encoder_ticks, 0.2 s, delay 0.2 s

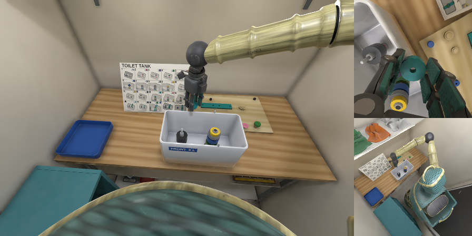R joints 120 19 64 110 112 68 26, 627 75 234, 1 -1 -100, 82 -58 1, 39. Torso joints 677. Base. Camera 126 19 702, 63 17 -75, 26 -97 0
3408,2263,2775,3302,3321,2816,2343,39,677,0,0,2048

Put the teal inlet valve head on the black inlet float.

3457,2248,2772,3425,3332,2760,2590,29,677,0,0,2048
